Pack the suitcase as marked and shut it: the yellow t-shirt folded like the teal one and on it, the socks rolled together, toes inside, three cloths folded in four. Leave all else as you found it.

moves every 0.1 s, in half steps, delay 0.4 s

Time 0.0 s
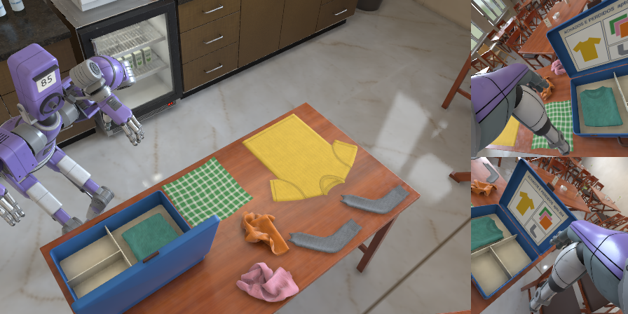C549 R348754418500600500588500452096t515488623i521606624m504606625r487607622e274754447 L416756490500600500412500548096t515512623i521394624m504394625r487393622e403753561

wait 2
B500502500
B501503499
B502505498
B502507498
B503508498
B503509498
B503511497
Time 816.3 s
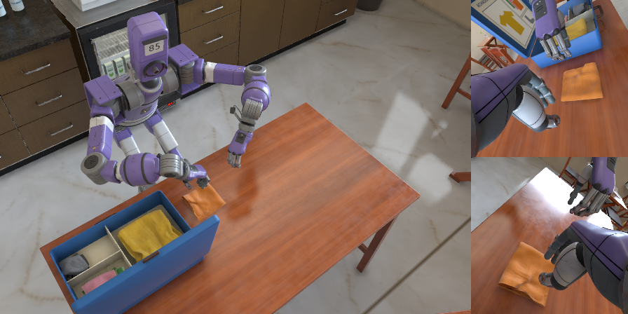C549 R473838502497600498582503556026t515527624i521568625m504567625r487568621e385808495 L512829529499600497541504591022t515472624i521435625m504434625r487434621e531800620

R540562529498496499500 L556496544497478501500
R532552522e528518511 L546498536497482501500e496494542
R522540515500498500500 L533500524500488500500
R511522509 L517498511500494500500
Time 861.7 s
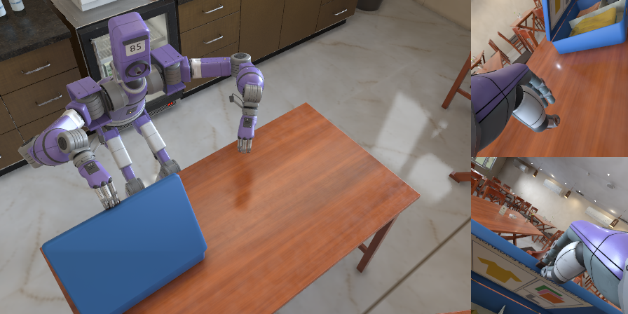C549 R415774439532585459553448433001t515537624i521553626m504554625r488554622e331792500 L518827543499600491514509599022t515472624i521435625m504434625r487434621e515801641

R477526525491500494500
R476528527491500494500
R474530526490500492500
R474534528490500492500
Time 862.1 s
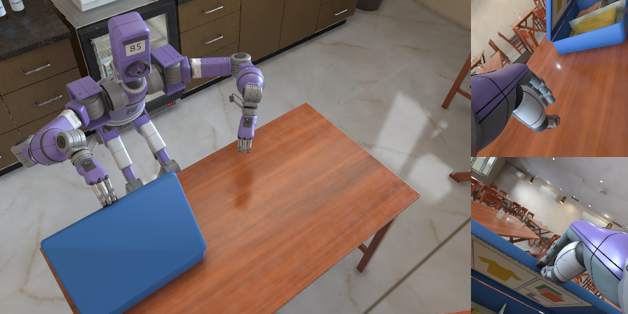C549 R411779444536581454550442436001t515537624i521553626m504554625r488554622e321796505 L518827543499600491514509599022t515472624i521435625m504434625r487434621e515801641

R474538528490500492500
R474538528490500492500
R474540526489500491500
R474544526489500491500
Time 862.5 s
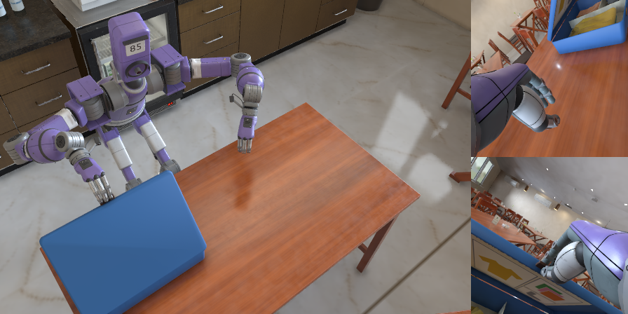C549 R407784449540576449547435440001t515537624i521553626m504554625r488554622e313799510 L518827543499600491514509599022t515472624i521435625m504434625r487434621e515801641

R474546526490500492500
R475548524489502491500
R476548523489502491500
R476550523489500491500
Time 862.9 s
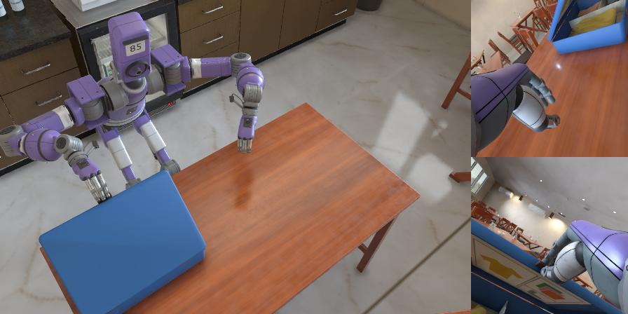C549 R402792456545568442542427446001t515537624i521553626m504554625r488554622e302800521 L518827543499600491514509599022t515472624i521435625m504434625r487434621e515801641

R478550521489500491500e478518534
R479552520490500492500
R481550516490500492500
R482552517489502491500
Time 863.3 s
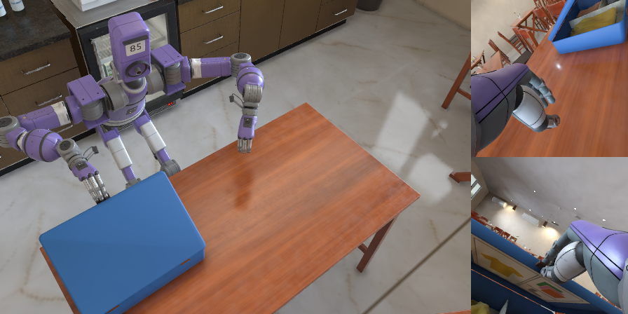C549 R397803462550559436536419454002t515537624i521553626m504554625r488554622e293800533 L518827543499600491514509599022t515472624i521435625m504434625r487434621e515801641

R484550513489502491500
R485550511490500492500
R487548510490500492500
R488546508490500494500
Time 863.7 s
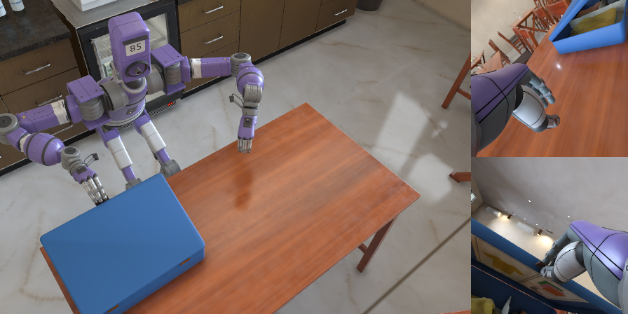C549 R394813467554549432531413461002t515537624i521553626m504554625r488554622e291804538 L518827543499600491514509599022t515472624i521435625m504434625r487434621e515801641

R488544508491500494500
R491540507494502493500
R491540505493502495500
R492538503491500494500
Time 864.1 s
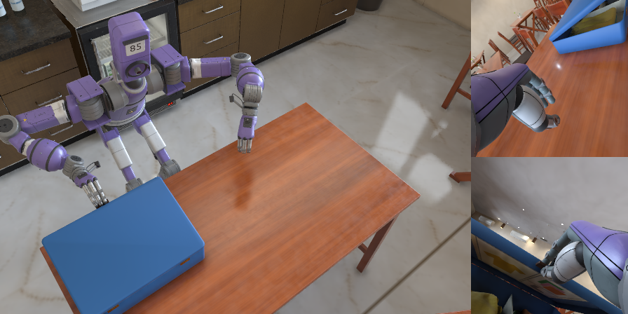C549 R391823470557540428525408469002t515537624i521553626m504554625r488554622e291806537 L518827543499600491514509599022t515472624i521435625m504434625r487434621e515801641

R492534503493500495500
R495530502495500496500
R496526500495500496500
R497524501495502496500
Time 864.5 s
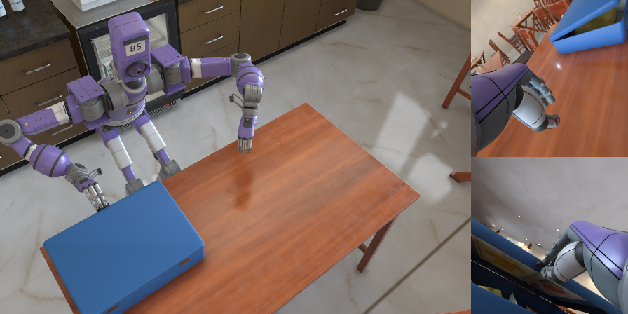C549 R390831471558534426521406474002t515537624i521553626m504554625r488554621e293806534 L518827543499600491514509599022t515472624i521435625m504434625r487434621e515801641

R497516501t501519493r499500500
hold
hold
hold
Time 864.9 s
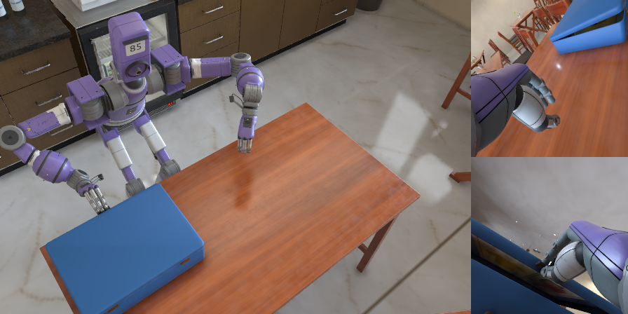C549 R389838472560527424516404479002t515537624i521553626m504554625r488554621e297807527 L517827543499600491514509599022t515472624i521435625m504434625r487434621e515801641

R498506499500500500500
R497512501498500499500
R497514501496500499500
R498512499
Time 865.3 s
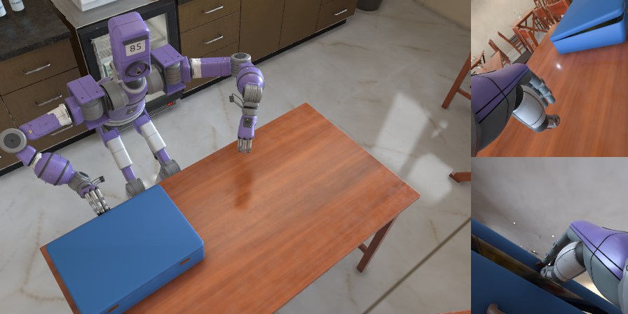C549 R389839472559526424516403480002t515537624i521553626m504554625r487554622e298807526 L517827543499600491514509599022t515472624i521435625m504434625r487434621e515801641

R498512499498500499500
R497512501498500499500r501498499
R498514499498500499500
R498512499498500499500
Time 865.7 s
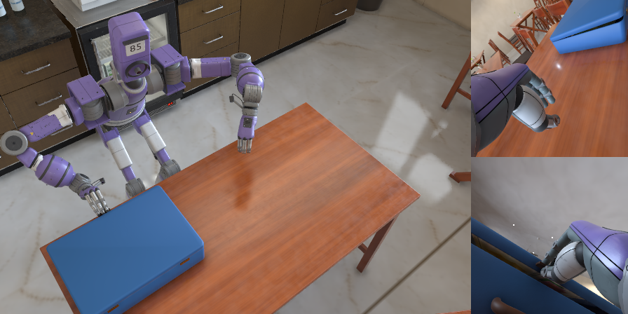C549 R389842472560523423515403482002t515537624i521553626m504554625r487554622e300808523 L518827543499600491514509599022t515472624i521435625m504434625r487434621e515801641

R498508499
R498506499
R498506499500502500500
R498508499
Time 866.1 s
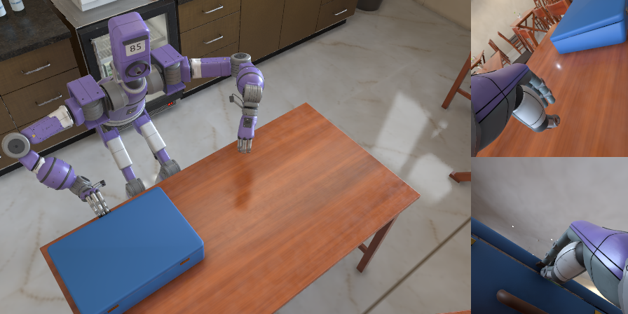C549 R389844472560522423514402483002t515537624i521553626m504554625r488553621e302808521 L518827543499600491514509599022t515472624i521435625m504434625r487434621e515801641

hold
R498506499502500501500
hold
hold
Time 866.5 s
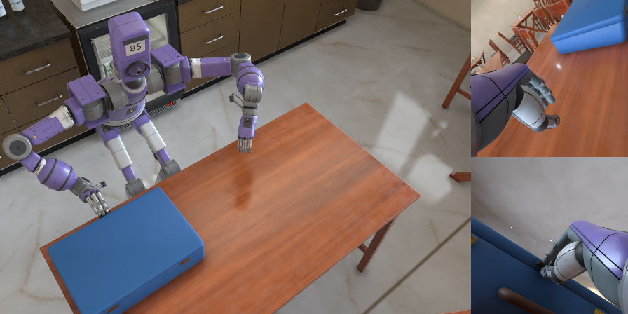C549 R389845472560520423513402484002t515537624i521553626m504554625r488554621e303809520 L517827543499600491514509599022t515472624i521435625m504434625r487434621e515801641

R498504499t500509497i500494498m500498499r500499500
R500502500t501500500i500499500m500499500r500499500
Rt500499500i500501500m500501500r500501500
R498502499t500499500i500502500m500502500r500502500
R497502501t500498500i500502500m500503500r500503500
R496502505t500497500i500502500m500503500r500503500
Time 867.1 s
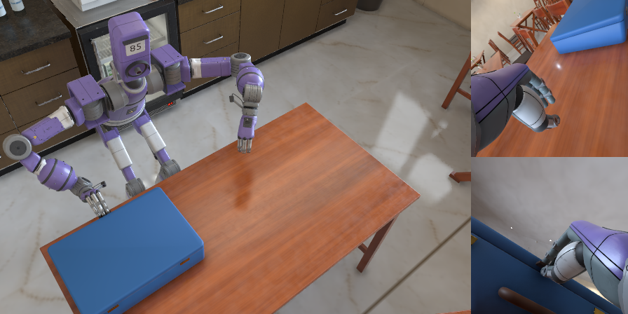C549 R389845472560520423513402484002t515537624i521554626m504555626r488554622e303809520 L517827543499600491514509599022t515472624i521435625m504434625r487434621e515801641

R492500510t500492500i500512500m500508500r500508500
R488498513t500488500i499516498m500512499r500508499
R484496517t500491499i500512498m500510499r500509500
R478496521t500495500i500504499r500507500
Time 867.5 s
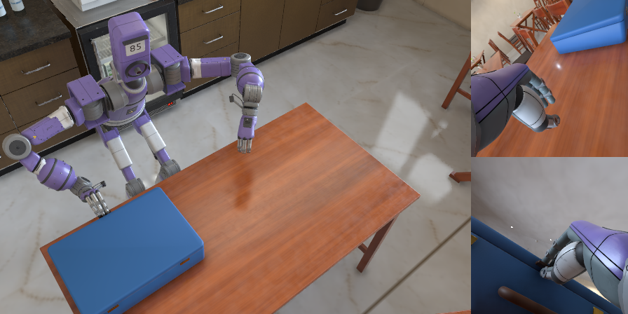C549 R388845473560521423513402484009t515535625i521558627m504558626r488557622e303809520 L517827543499600491514509599022t515472624i521435625m504434625r487434621e515801641

R471496523e483486521 Le502500501
R466496521r500503500
R462494519i500499500
R458492518
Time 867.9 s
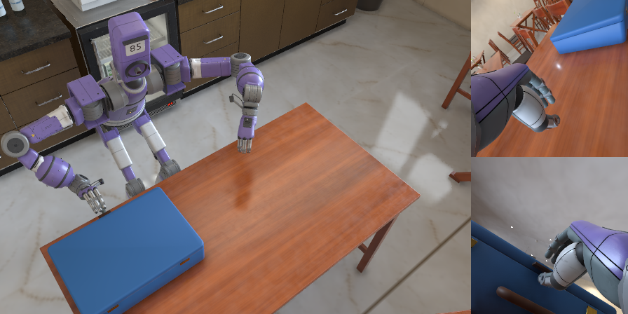C549 R385844476560521423513402484031t515524624i521571625m504569625r488567622e299808524 L517827543499600491514509599022t515472624i521435625m504434625r487434621e515801641

R456492517
R460492514
R463494511
R470496510
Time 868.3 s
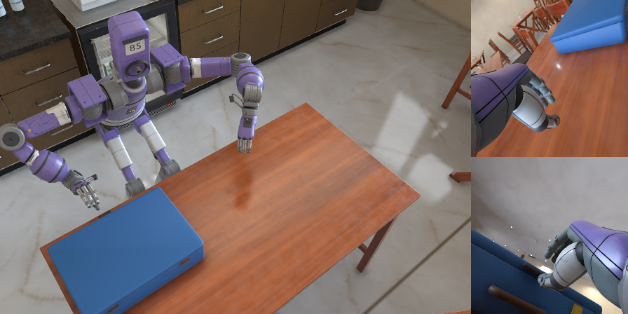C549 R377843480560521423513402484031t515524625i521570625m504570625r488570622e296805529 L517827543499600491514509599022t515472624i521435625m504434625r487434621e515801641

R483498506
hold
hold
hold
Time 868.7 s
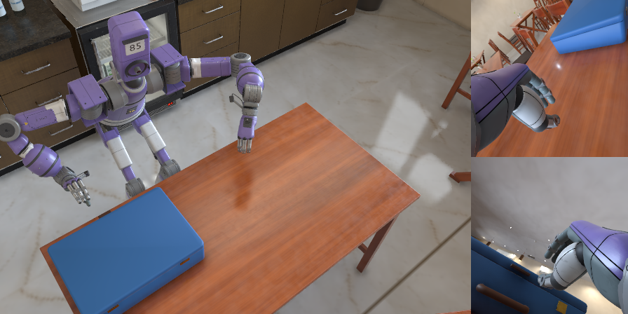C549 R369842483560521423513402484031t515524625i521570625m504570625r488570622e291801537 L517827543499600491514509599022t515472624i521435625m504434625r487434621e515801641

hold
hold
hold
hold
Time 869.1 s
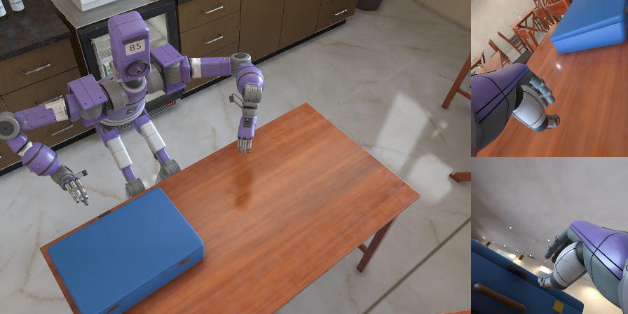C549 R368842484560521423513402484031t515524625i521570625m504570625r488570622e290800539 L517827543499600491514509599022t515472624i521435625m504434625r487434621e515801641

hold
hold
hold
hold
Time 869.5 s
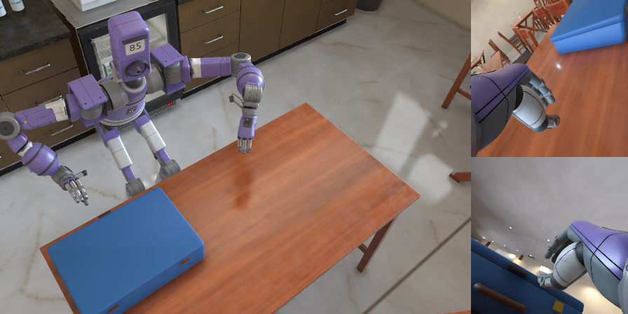C549 R368842484560521423513402484031t515524625i521570625m504570625r488570622e290800539 L517827543499600491514509599022t515472624i521435625m504434625r487434621e515801641

done
